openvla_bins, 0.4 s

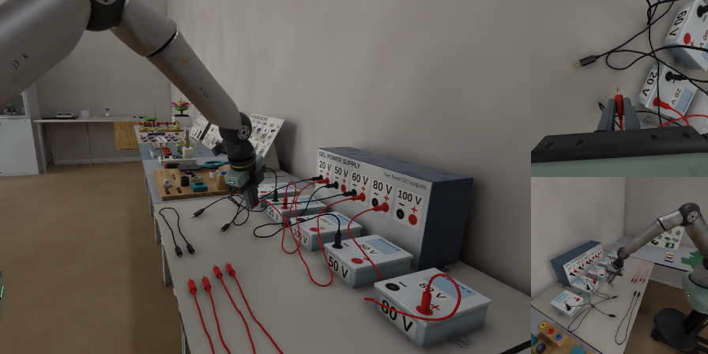R -35 67 863, 15 80 58, 53 -56 64, 13. Base. Camera 375, 3 -97 -25

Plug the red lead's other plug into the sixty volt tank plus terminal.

131 107 165 106 103 80 0 128 128 128
